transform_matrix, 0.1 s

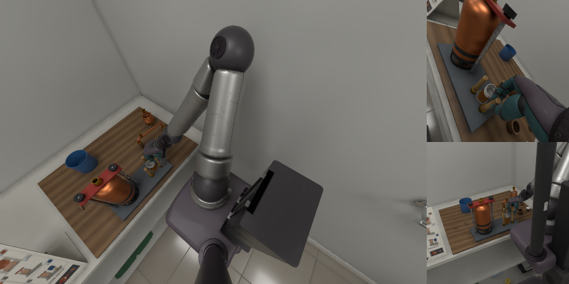R 386 17 877, 5 4 -100, 82 57 6, 7, tips 16 36 125, 24 58 125, 6 57 125, -10 43 56, -22 42 51. Base. Camera -19 98 1548, 30 -42 -86, -81 -58 0
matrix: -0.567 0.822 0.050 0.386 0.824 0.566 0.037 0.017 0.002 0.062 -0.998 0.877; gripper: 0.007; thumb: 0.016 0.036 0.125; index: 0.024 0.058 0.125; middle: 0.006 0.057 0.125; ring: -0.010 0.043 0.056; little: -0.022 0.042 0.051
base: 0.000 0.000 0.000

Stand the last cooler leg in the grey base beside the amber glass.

matrix: -0.566 0.823 0.050 0.386 0.824 0.565 0.037 0.017 0.002 0.062 -0.998 0.869; gripper: 0.000; thumb: 0.016 0.047 0.121; index: 0.023 0.054 0.124; middle: 0.006 0.050 0.122; ring: -0.010 0.042 0.056; little: -0.021 0.041 0.051
